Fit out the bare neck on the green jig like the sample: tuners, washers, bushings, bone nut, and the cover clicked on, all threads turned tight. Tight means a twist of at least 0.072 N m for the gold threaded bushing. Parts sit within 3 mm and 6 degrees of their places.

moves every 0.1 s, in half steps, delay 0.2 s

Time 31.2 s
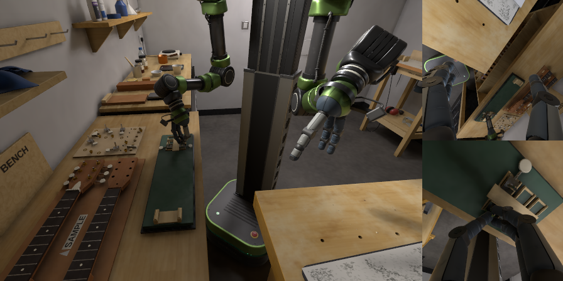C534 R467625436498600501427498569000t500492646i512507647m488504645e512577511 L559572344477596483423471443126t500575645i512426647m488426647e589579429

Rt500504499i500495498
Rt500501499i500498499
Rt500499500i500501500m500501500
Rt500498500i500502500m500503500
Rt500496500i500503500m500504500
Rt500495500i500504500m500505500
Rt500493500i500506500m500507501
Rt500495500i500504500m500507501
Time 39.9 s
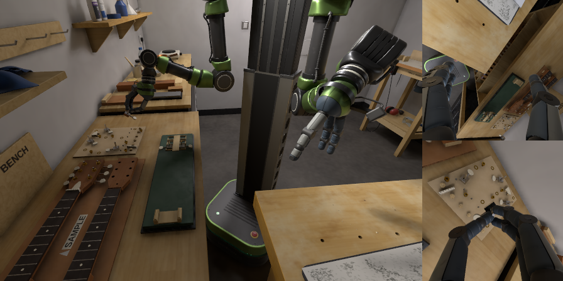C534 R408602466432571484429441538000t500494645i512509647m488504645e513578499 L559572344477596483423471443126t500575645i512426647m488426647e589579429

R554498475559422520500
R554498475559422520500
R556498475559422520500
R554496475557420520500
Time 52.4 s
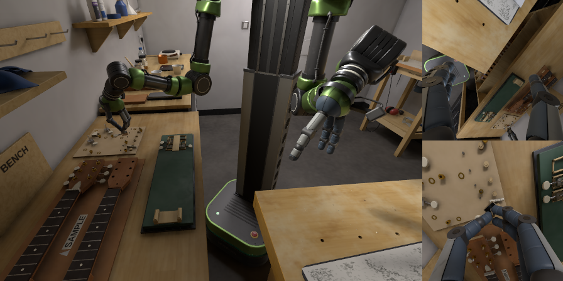C534 R407610440506600506599495486000t500492645i512507647m488506646e486578486 L558572344477596483423471443126t500575645i512426647m488426647e589580429

R647498545500534498500t500504498m500499499
R643506545500534498500
R640516543500534498500i500494498
R614536535500528498500
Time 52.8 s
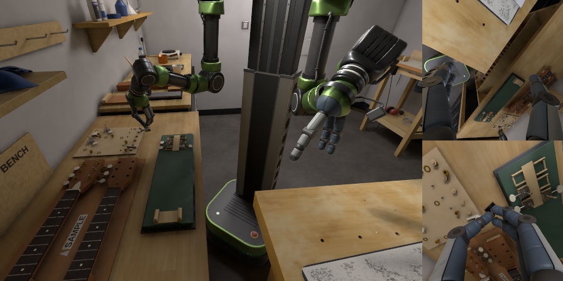C534 R433609447507600504594495465000t500493645i512507647m488505645e503579501 L559572344477596483423471443126t500575645i512426647m488426647e589579429

R573560525
R533566512
R510556505t500502500i500495498m500501501
R502536502t500501500
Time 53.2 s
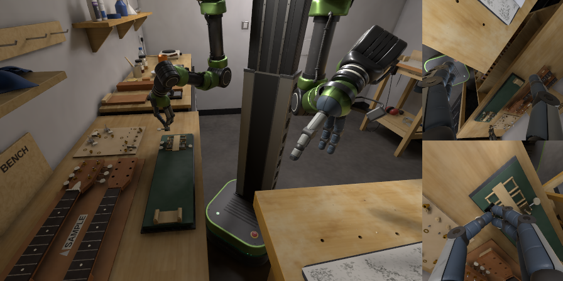C534 R450615452508600503588495453000t500493645i512507647m488504645e510578511 L559572344477596483423471443126t500575645i512426647m488426647e589579429

R502520502
R502510502t500502499i500496498
R502504502
hold
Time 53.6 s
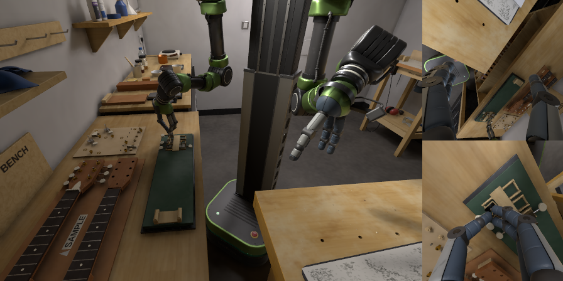C534 R450622452508600503588494452000t500492645i512507647m488506646e510577512 L558572344477596483423471443126t500575645i512426647m488426647e589579429

hold
hold
hold
R500502502500508502500
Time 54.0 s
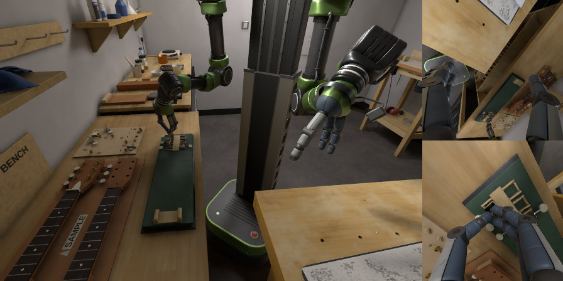C534 R450622452508600503588494452000t500492645i512507647m488506646e510577512 L559572344477596483423471443126t500575645i512426647m488426647e589579429

R502504504502512506500
R502504504502512506500
hold
R500502502500504500500
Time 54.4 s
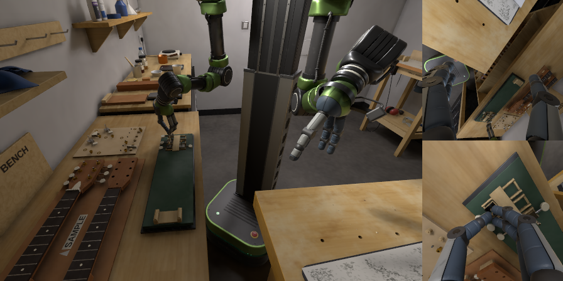C534 R450622452507600503586496449000t500492645i512507647m488506646e510578512 L559572344477596483423471443126t500575645i512426647m488426647e589579429

hold
hold
R502498502
hold
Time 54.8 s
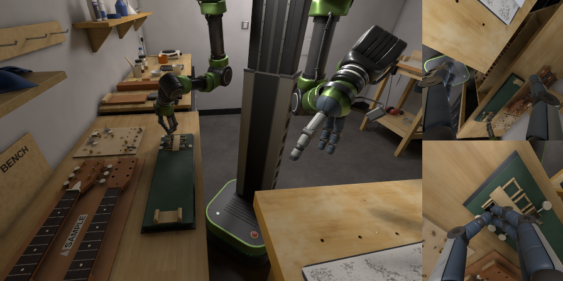C534 R450623452506600503585496447000t500492645i512507647m488506646e510578512 L559572344477596483423471443126t500575645i512426647m488426647e589579429

hold
R502502502498500502500
R502504502496502504500
R502508502
R502508504
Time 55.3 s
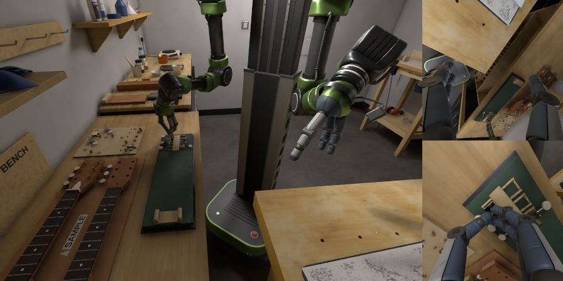C534 R451623452506600503585496447000t500492645i512507647m488506646e510578512 L559572344477596483423471443126t500575645i512426647m488426647e589579429

R500510502
R500508502
hold
R500502502
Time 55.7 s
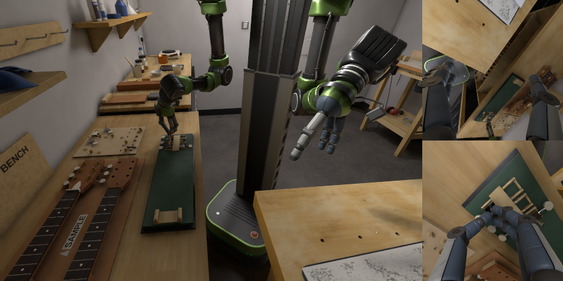C534 R451624453505600501584497446000t500492645i512507647m488506646e511577513 L559572344477596483423471443126t500575645i512426647m488426647e589579429

hold
hold
hold
Rt500501500i500498500
Rt500499500i500499500
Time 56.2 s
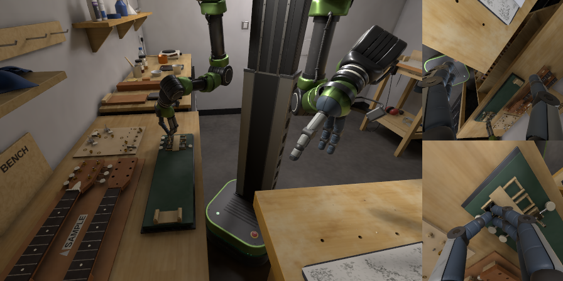C534 R450625453505600501584497446000t500492645i512507647m488506646e511577513 L559572344477596483423471443126t500575645i512426647m488426647e589579429

Rt500498500i500501500m500502500
Rt500497500i500503499m500503500
Rt500496500i500504500m500505500
Rt500495500i500507500m500506500
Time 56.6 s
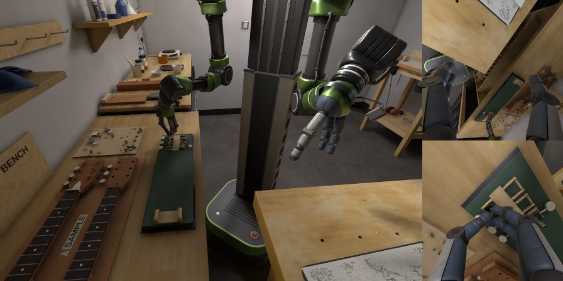C534 R450625453505600501584497446000t500490645i512508647m488506646e511577513 L559572344477596483423471443126t500575645i512426647m488426647e589579429

Ri500505500m500506501
hold
hold
hold
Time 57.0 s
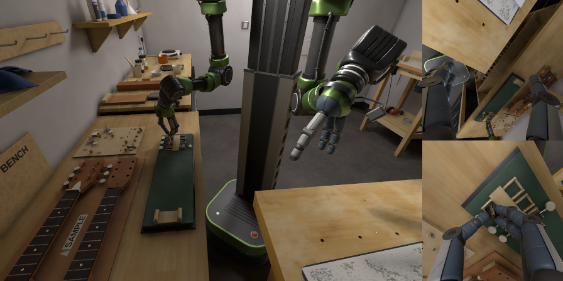C534 R450625453505600501584497446012t500485645i512514647m488514647e511577513 L559572344477596483423471443126t500575645i512426647m488426647e589579429

R502488502
R502468502
R482452507500502500500
R449446517500506500500
R412456527500510498500
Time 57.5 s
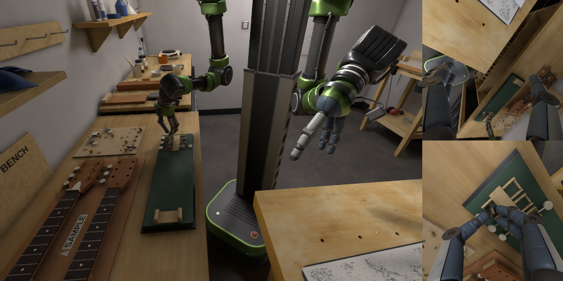C534 R450623453505600501584497446012t500485645i512515647m488514647e511577513 L559572344477596483423471443126t500575645i512426647m488426647e589579429

R384470535500512498500
R367484540500514498500
R361492541500514500500
R359494543500514500500
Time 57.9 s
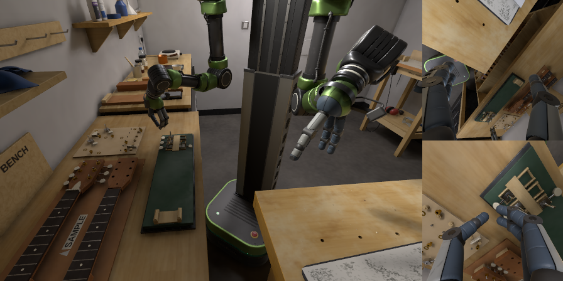C534 R434616457506600501581495441012t500485645i512515647m488514647e507579503 L559572344477596483423471443126t500575645i512426647m488426647e589579429

R359496543502514500500
R359494543502514500500
R359496541502516500500
R359494541502516500500
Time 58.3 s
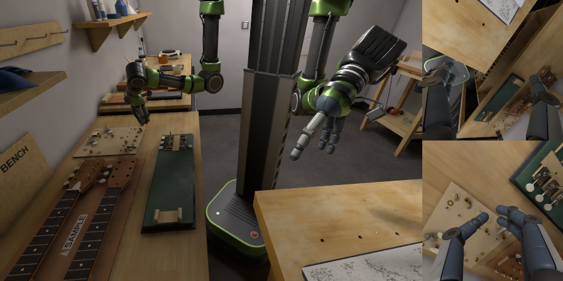C534 R415615463507600500576495436012t500485645i512515647m488514647e498580496 L559572344477596483423471443126t500575645i512426647m488426647e589579429

R361494541502516500500
R361494541500514500500
R361494541500514500500
R361496541500514500500
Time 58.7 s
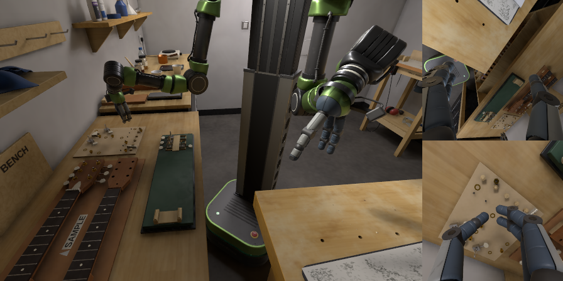C534 R393615469508600501571494429012t500485645i512515647m488514647e481577488 L558572344477596483423471443126t500575645i512426647m488426647e589579429

R361498541502516500500
R381510537
R418528525502510502500
R455538515
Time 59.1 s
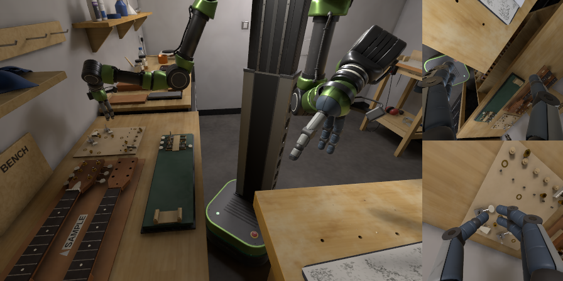C534 R370615475510600500565494424012t500485645i512515647m488514647e461571485 L558572344477596483423471443126t500575645i512426647m488426647e589579429

R484536507
R496524502
R502514500
hold
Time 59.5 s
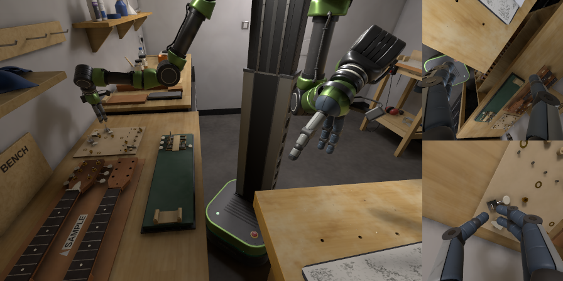C534 R362620478509600500562495422012t500485645i512515647m488514647e452566485 L558572344477596483423471443126t500575645i512426647m488426647e589579429

hold
hold
hold
hold
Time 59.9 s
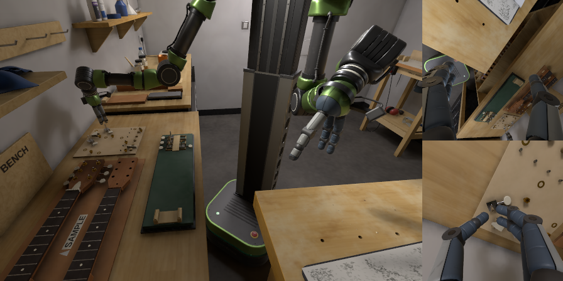C534 R362622478509600500562495422012t500485645i512515647m488514647e452566485 L558572344477596483423471443126t500575645i512426647m488426647e589579429

hold
hold
hold
R504498500
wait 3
R502506498
R500516498500500498500
R500524498
R500528498i500499500m500499500
